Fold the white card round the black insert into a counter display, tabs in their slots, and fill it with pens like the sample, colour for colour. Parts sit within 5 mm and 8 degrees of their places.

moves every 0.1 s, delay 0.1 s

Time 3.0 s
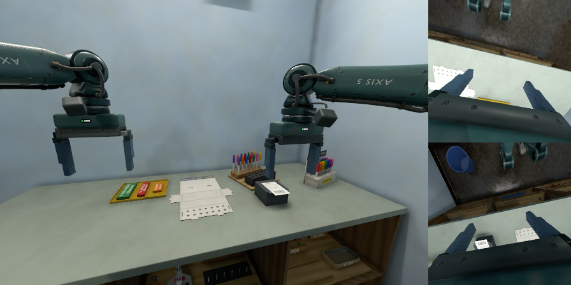C511 R549537333500600500403500476110e601498282 L436533327500600500403500476110e411494258 E487511

hold
R500498500 L500498500
R500492500e500492500 L500492500e500492500
R500484500e500483500 L500484500e500483500
R500478500e500478500 L500478500e500478500
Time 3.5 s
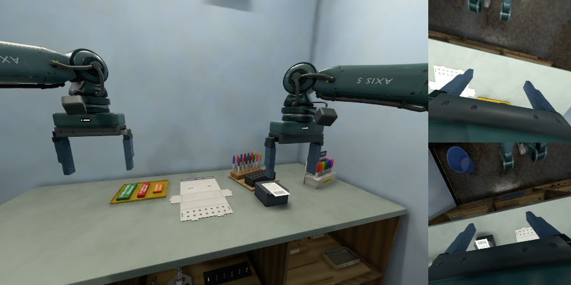C511 R549536333500600500403500476110e601499282 L436532327500600500403500476110e412495258 E487511

R500474500e499477500 L500474500e501478501
R500475500e499477500 L500475500e501478501
R500478500e500478500 L500478500e501479500
R500479500e500479500 L500479500e501479500
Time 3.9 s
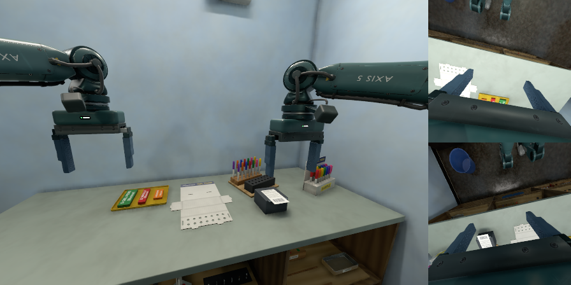C511 R549535333500600500403500476110e600499282 L436531327500600500403500476110e412495259 E487511

R500479500e500479500 L500479500e500479500
R500480500e500479500 L500480500e500479500
R500480500e500480500 L500480500e500479500
R500483500e501481500 L500483500e499480500
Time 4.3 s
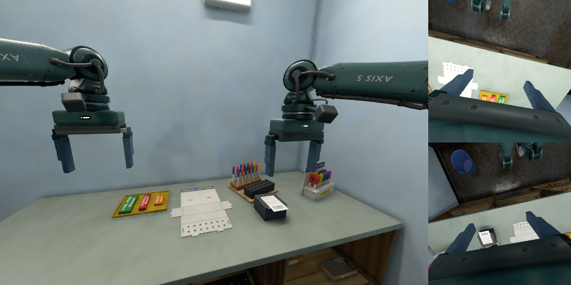C511 R549535334500600500403500476110e600499282 L436531327500600500403500476110e412494259 E487511

R500489500e502485501 L500489500e497483499
L500496500
hold
hold
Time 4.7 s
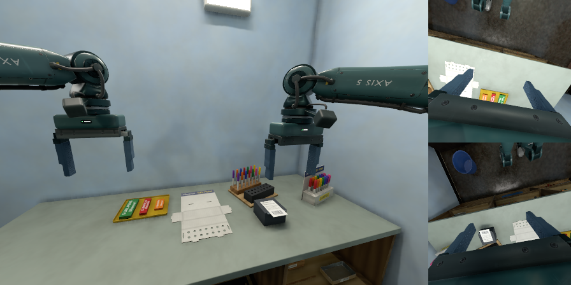C511 R549537333500600500403500476110e601498282 L436533327500600500403500476110e411493258 E487511

hold
hold
hold
R502499500500501500500
R506498500501504501500
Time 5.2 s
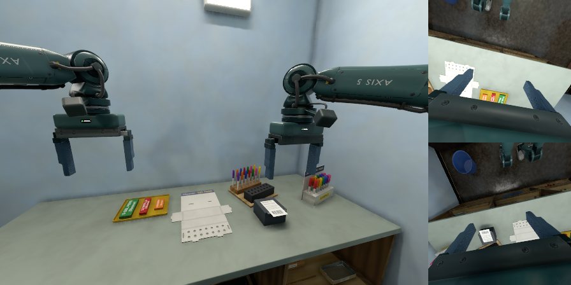C511 R549537333500600500403500476110e601498282 L436533327500600500403500476110e411494258 E487511

R512498499501508501500
R517498499501511502500
R521497498501514503500e513504486
R525497497501517504500e516505483
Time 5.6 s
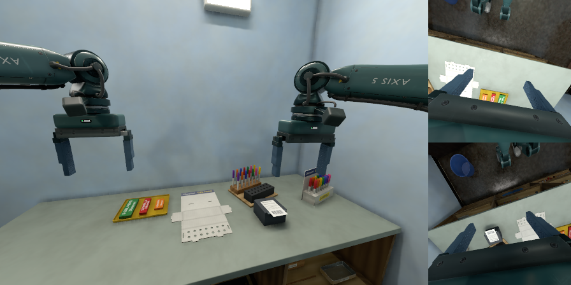C511 R555536333498600501401498489110e604500279 L436533327500600500403500476110e411493258 E487511

R528498496501519504500e518508482
R531500495501522505500e521512481
R532502494500524507500e522516480
R532505493499525508500e523520480
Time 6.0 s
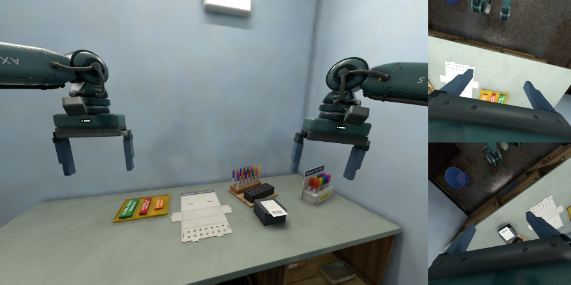C511 R568536331491599505403490520110e612503272 L436533327500600500403500476110e411494258 E487511

R530509492498526509500e523524481
R527512492497526510500e523528483
R524515492495525512500e521532486
R518519493494525513500e519535489
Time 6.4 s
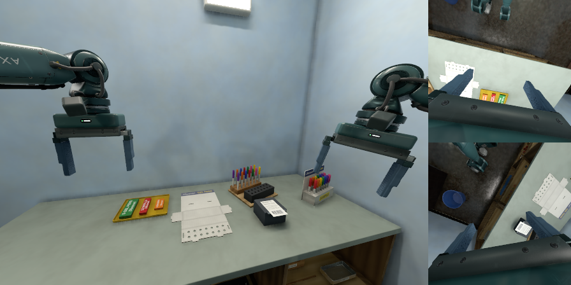C511 R580540328478597507420478556110e622514264 L436532327500600500403500476110e411494258 E487511

R511522494492524513500e516536494
R504523496491522513500
R496524498490519512500
R488523500489517511500
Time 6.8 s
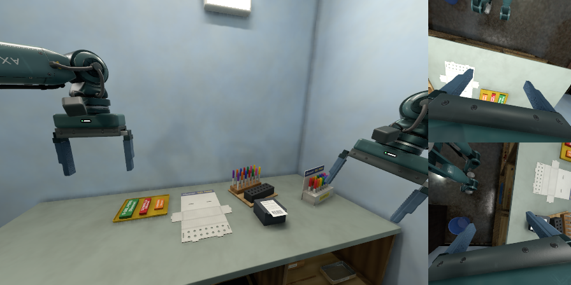C511 R584550326461592506450473582110e630531261 L436532327500600500403500476110e411494258 E487511

R482522502488515510500e502534515
R476520504488513509500e498536521
R471518505488511507500e494532525 Le501500500
R467516506489509504500e492527528
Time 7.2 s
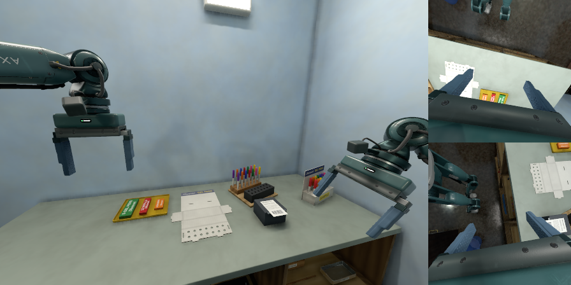C511 R575559327449586500472484595110e631547267 L436532327500600500403500476110e411493258 E487511

R464512506491507501500e489519530
R463511506492506499500e486514531
R463508506494505497500e485510530
R464506504495504496500e483505530
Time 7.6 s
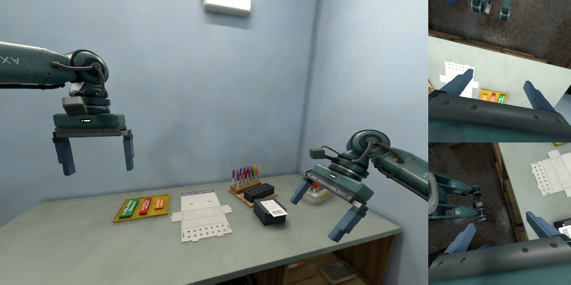C511 R559564330449585493482497598110e626556280 L436532327500600500403500476110e412493258 E487511

R465504503497504495500e483501528
R468503502499503495500e484498524
R470502501500503494500e483495523
R474500500500503494500e486492519
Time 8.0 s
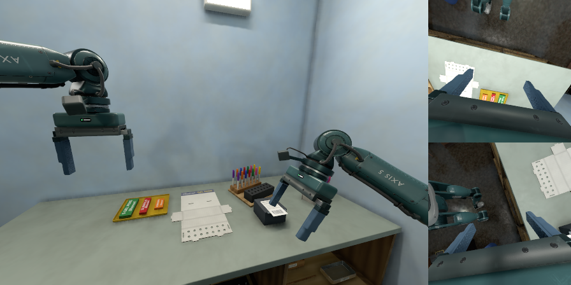C511 R544566331455589493487502599110e618557292 L436532327500600500403500476110e412494258 E487511

R477500499500503495500e487490516
R481499499501503495500e489492513
R485499499502502496500e490494511
R488500499501501496500e492496509
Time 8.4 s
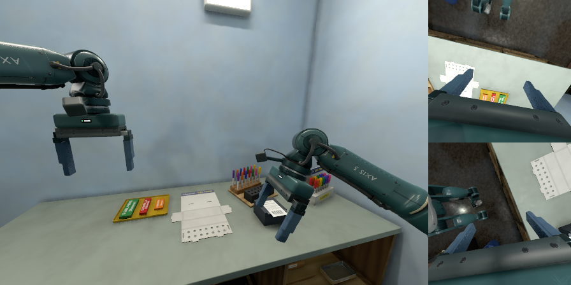C511 R534566330463593496492501600110e612554300 L436533327500600500403500476110e412493258 E487511

R491500500501501497500e495494506
R495499500e497496503
hold
R500500500
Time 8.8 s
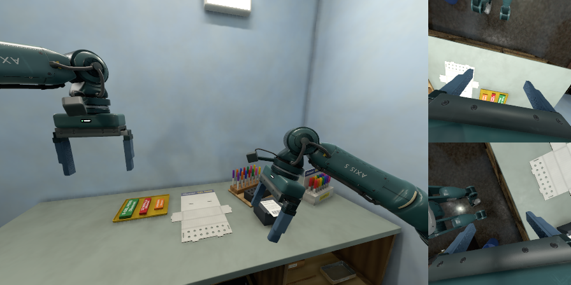C511 R531566330466594498493500600110e609551303 L436532327500600500403500476110e412493258 E487511

hold
hold
R498507506 L502511503499495499500
R495516514500500500495 L504523506499489498496
R491525523 L505532510498485497500
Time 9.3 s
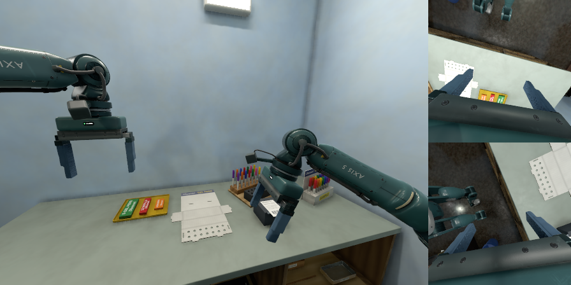C511 R530568332466594498493500600110e609552303 L437535328501600499404501471110e411494259 E487511

R489530528500500500492 L505536511498483496495
R489534531 L506538511498483496500e489519515
R489535533501501500488 L506538511498482496500e489521515
R488535533 L506538511498482496500e494517513
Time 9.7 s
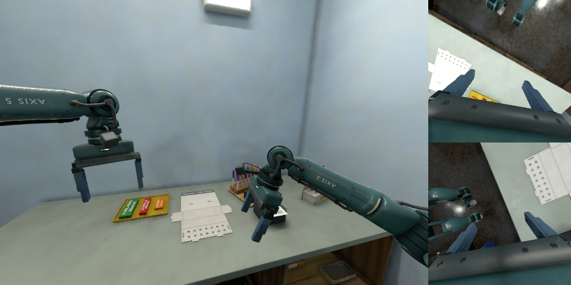C511 R526581344466594497493501600100e604557307 L439551333507600497415504448104e409500264 E487511

R488535532501500500497 L506537511498482496496e496516513
R489535532 L507537511498482496500
R488536533500500500496 L506537512498482496497
R488535533 L506537512498483496500e495521513
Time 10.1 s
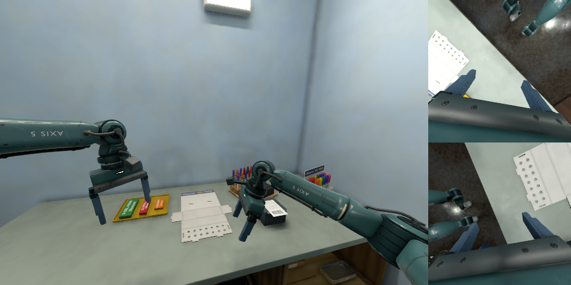C511 R520597358466594497493500600092e596562311 L442568338514599496433507426097e406507269 E487511

R488535533501500500497 L506537512498483496500e495523513
R488535533 L506538511498482496500
R489534532501501500497 L506538511498482496495
R489533532 L506537512498482496500
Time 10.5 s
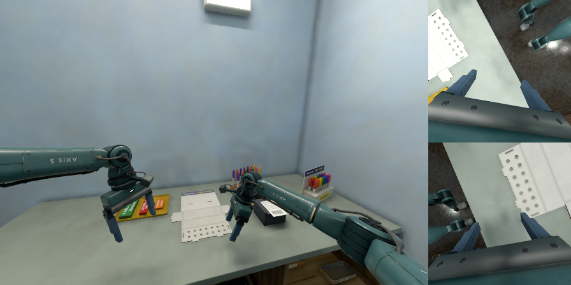C511 R515612372466594497493501600085e584567316 L445584343520598497455507411092e405516275 E487511

R489531531 L506537512498482496500e499525512
R491525526 L506537512498483496500
R493518519 L506537512498483496496
R496509510 L507537512498482496500
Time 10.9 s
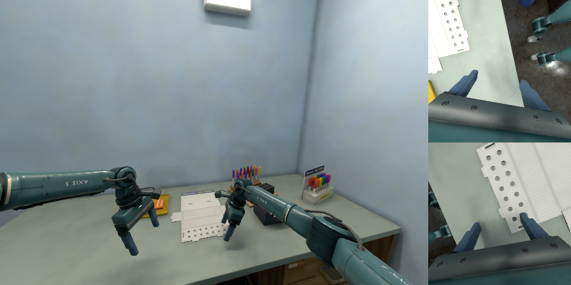C511 R510625383466594497493501600085e569570320 L447601348527596500481505402088e405526280 E487511

R499502503501500499497 L506537512498482496497
R501499501501500499497 L506537512498482496500
L506536512498483497500
R500500500 L505532511499485497500
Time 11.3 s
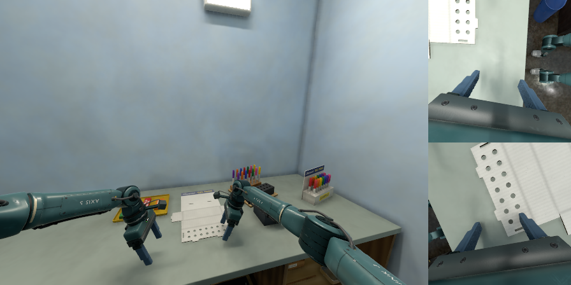C511 R510626385466594498493500600082e564570320 L450617353532595505509502400085e408536285 E487511

L504526509499487497500e503520504
L501515504e501514503
L500505501500498500500e500505501
hold
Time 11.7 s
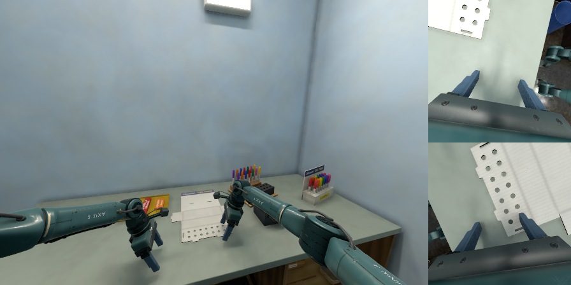C511 R509626385466594498493500600082e564570320 L451626356534594508523500403085e410545287 E487511

L500499500
hold
B502497501
B505492504
B509487507
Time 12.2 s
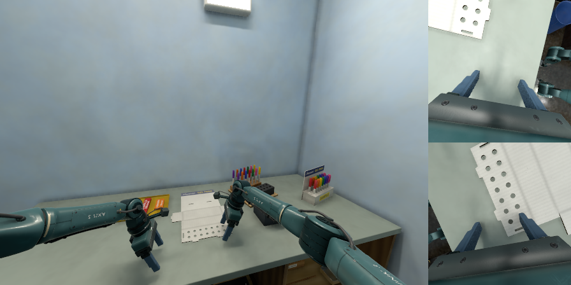C511 R510626385466594498494500600082e564570321 L451626356533594508524500403085e410545287 E487511

B512482509
B515477512
B517473514
B520470516
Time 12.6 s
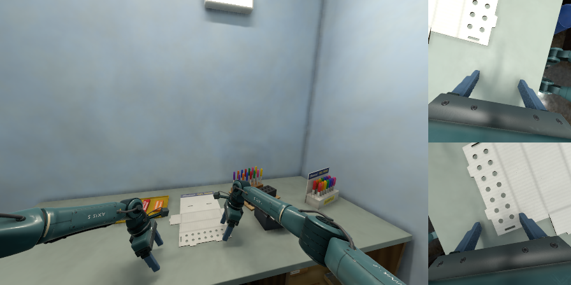C511 R510626385466594498494500600082e564570320 L451626356533594508524500403085e409545287 E487511

B521467517
B523465518
B523464518
B523465518
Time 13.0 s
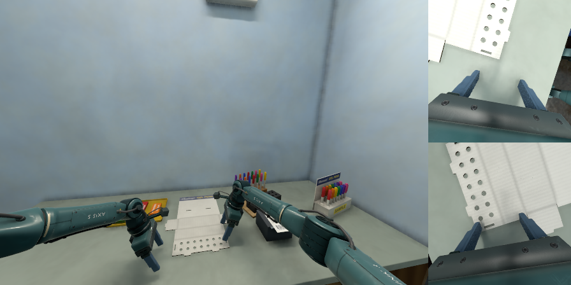C511 R509626385466594498494500600082e564570320 L451626356533594508524500403085e409545287 E487511

B523466518
B522467517
B520469515
B518473514
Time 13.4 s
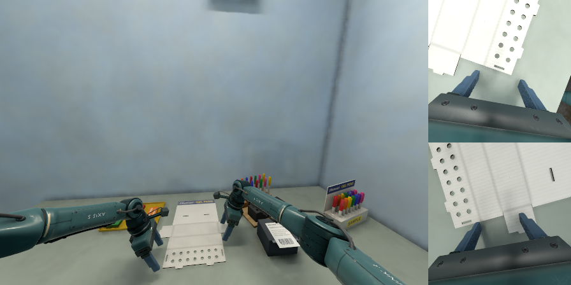C511 R509627385466594498494500600082e564570320 L451626356533594508524500403085e409545287 E487511

B515477512
B512481510
B509486507
B506491504
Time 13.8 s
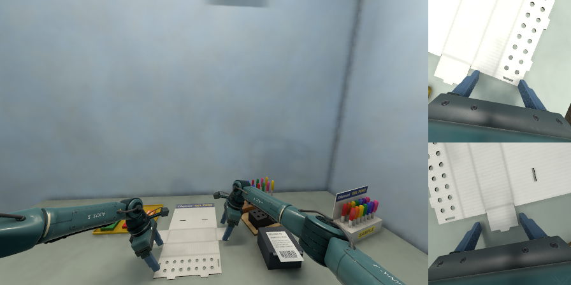C511 R509627385466594498494500600082e564570320 L451626356533594508524500403085e409545287 E487511

hold
hold
hold
E503509
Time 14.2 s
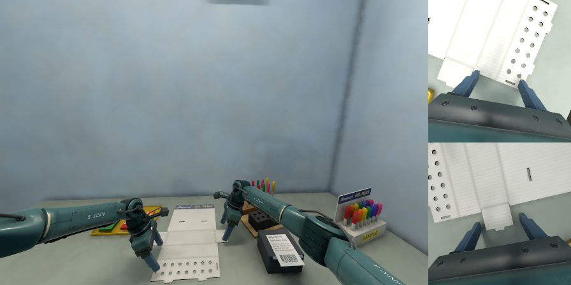C511 R509627385466594498494500600082e564570320 L451626356533594508524500403085e409545287 E487511

E512532
E522561
E530582
E530583
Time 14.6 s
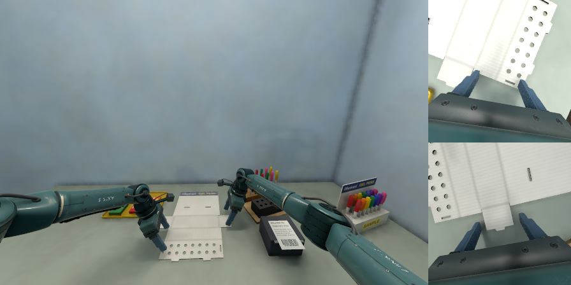C518 R516624385466594499498500600082e568568318 L457624358534594507519500402085e412542291 E489518

E522562
hold
hold
hold
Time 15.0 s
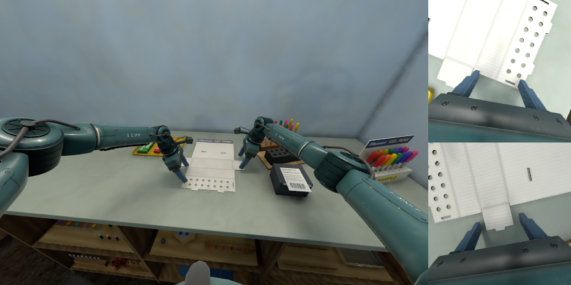C535 R533617384466594503509500600082e577561312 L471617364534594503509500400085e419536302 E495535

hold
hold
hold
R497505498500499500495
R494511496500499500493
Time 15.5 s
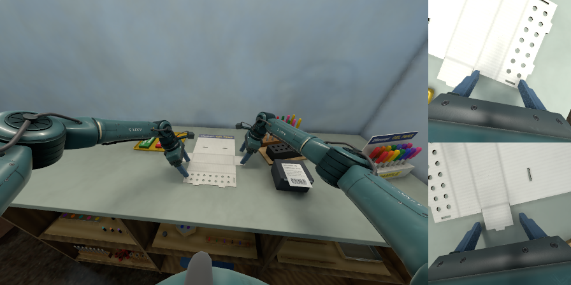C535 R534617384466594503509500600082e578561311 L472617364534594503508500400085e420535302 E496536

R495514496
R498512498
R499507500
R500503500
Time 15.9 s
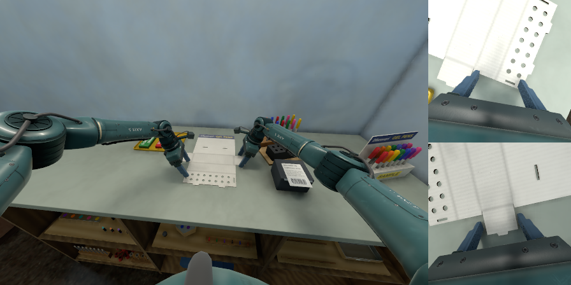C535 R532622383466594503508500600075e577563311 L472617364534594503508500400085e420535303 E496536

hold
R500503500500500500490
hold
hold
hold
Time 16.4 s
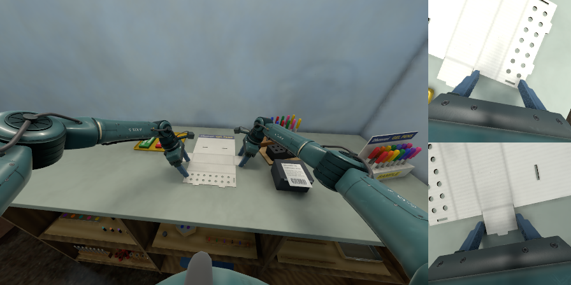C535 R532622383466594502508500600067e577563311 L472617364534594503508500400085e420535303 E496536

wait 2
R500500501 L499498500
R500497500 L499495500
R504496493501497500500 L499496500
R509497486501494501500
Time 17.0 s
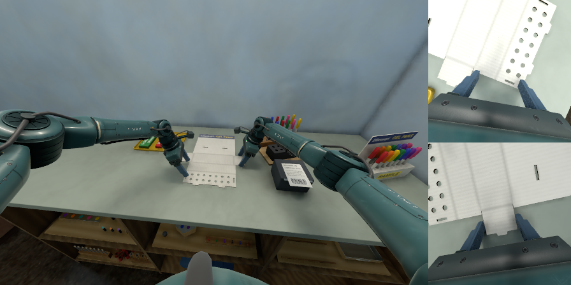C535 R532622382466594502508500600067e577563311 L472616364534594503508500400085e419534302 E496536

R513499480500493501500
R513499477499492500500
R511500478499492500500
R508500482500493500500
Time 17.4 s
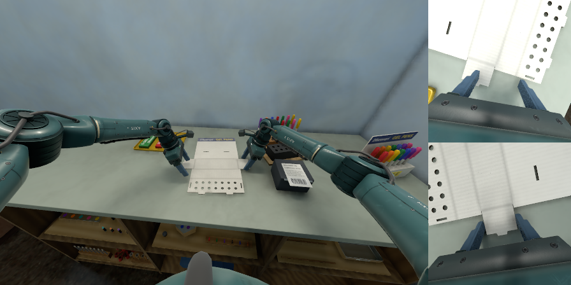C535 R537621375466594500498500600067e588564307 L472615364534594503508500400085e419534302 E496536

R504500490
R501500497
hold
hold
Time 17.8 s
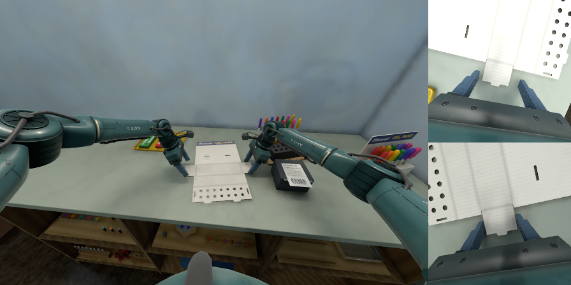C535 R539621370466594498492500600067e593565304 L472615364534594503508500400085e419534302 E496536

hold
hold
hold
R500500501
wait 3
R500501500 L502508502500501500493
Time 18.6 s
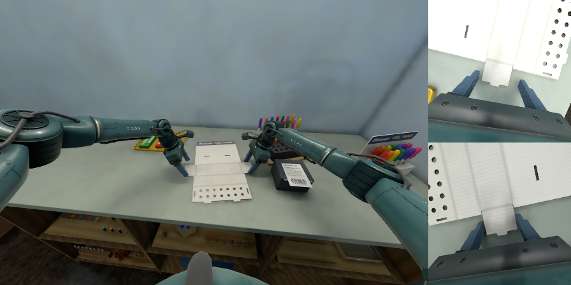C535 R539621370466594497492500600067e593565304 L472615364534594503508500400085e419534302 E496536

R500503500 L504516504500502500491
R500505500 L504518504
R500505500 L502515502
L500509500
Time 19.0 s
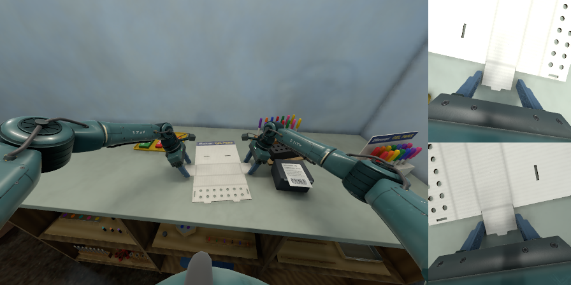C535 R539622370466594497492500600067e592565304 L473621365534594502506500400076e422539303 E496536

hold
R500504500
L500504500500500500489
hold
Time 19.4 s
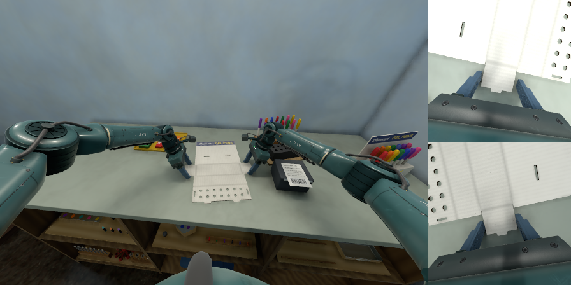C535 R539622370466594497492500600067e592566305 L473622366534594502506500400075e422540304 E496536

hold
hold
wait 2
L502500500500500507500
L503497500500500514500
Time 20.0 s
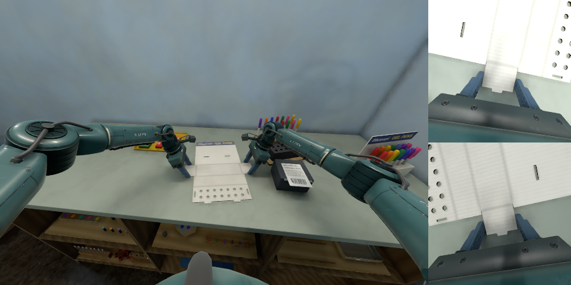C535 R539622370466594497492500600067e592566305 L473622366535594502506500400067e422540304 E496536

L504494501499500517500e524490504
L505493501499500517500e526496505
L506494500499500517500e526500504
L507494500499500516500e526503503
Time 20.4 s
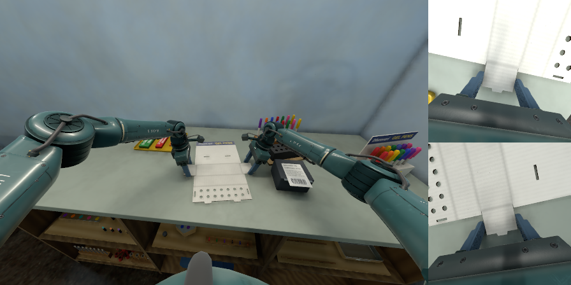C535 R539622370466594497492500600067e592565305 L473620366511599500507500400067e432537306 E496536

L507495500499500516500e529504502
L507495500500500515500
L509493501500501511500
L511490501500501506500
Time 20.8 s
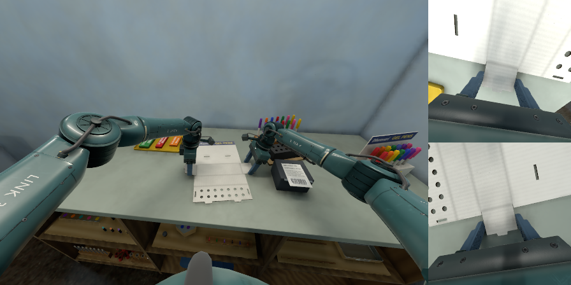C535 R540622370466594497492500600067e592566305 L474618366485599499507500400067e444538307 E496536

L513489500500500500500e507501501
L514490501500500494500e494500499
L514492501501500489500
L514494501501500486506
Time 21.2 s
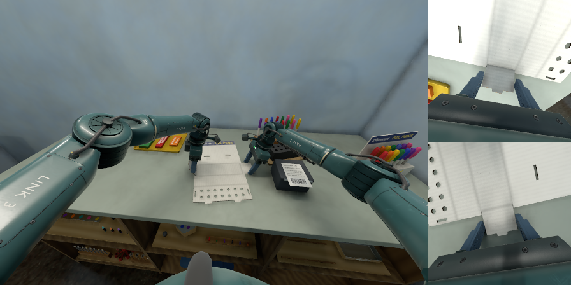C535 R540622370466594497492500600067e592565305 L479614366483599499507500400067e448538307 E496536

L509496501501500490500
hold
L500500501500500499500
hold
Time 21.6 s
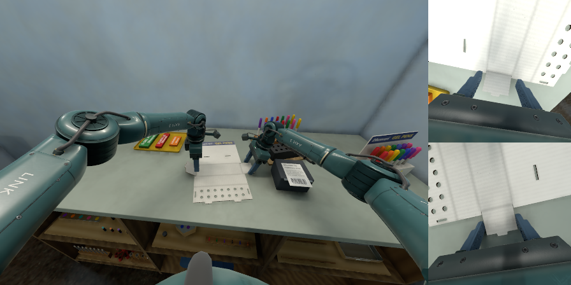C535 R539622370466594497492500600067e592565305 L483612366496600500507501400073e443537307 E496536

hold
hold
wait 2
L500501501
hold
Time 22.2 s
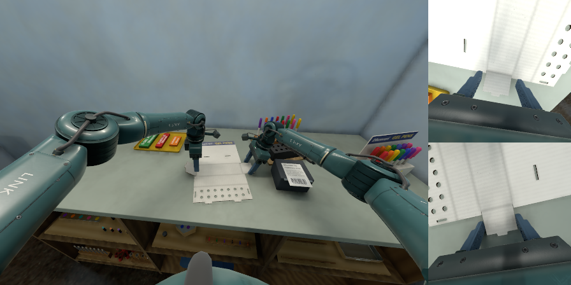C535 R539622370466594497492500600067e592565305 L483612366497600500507500400073e443537307 E496536

hold
hold
L498503500500500494500
L495506500501500487500
L493507500501500484500
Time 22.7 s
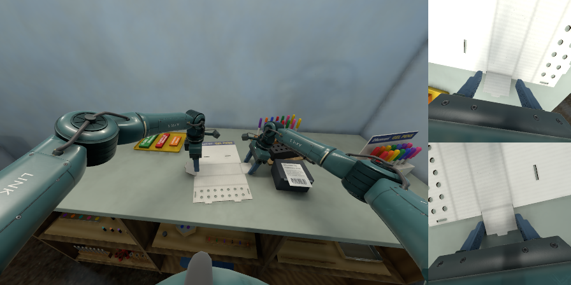C535 R539622370466594497492500600067e592565305 L482613366500600500506500400073e441537307 E496536

L495506500501500484500
L496506499501500484500
L494506500501500484503
L494506500500499484500
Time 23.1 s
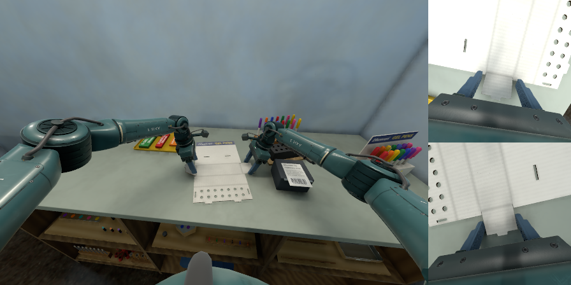C535 R539622370466594497492500600067e592565305 L480615366524597502507501400073e427541305 E496536

L494505500501499484500
L495505499501500484500
L494505499501500484500
L494505500501500485500
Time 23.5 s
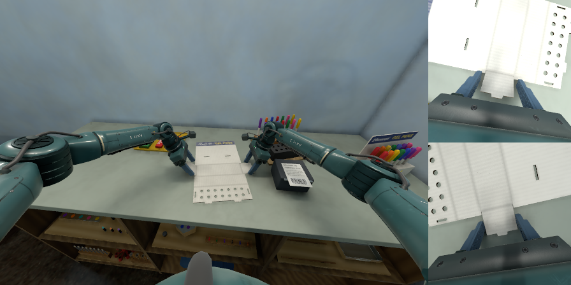C535 R540622370466594497492500600067e592565305 L478617366546588504507500400076e416548301 E496536

L494504500501500486500
L497503500500500491500
L499501500
hold
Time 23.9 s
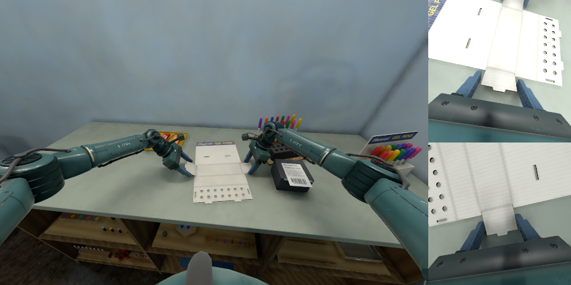C535 R540622370466594497492500600067e592565305 L475619366563578505508500400076e410555298 E496536

L500500500500500500489
L500501500
hold
hold
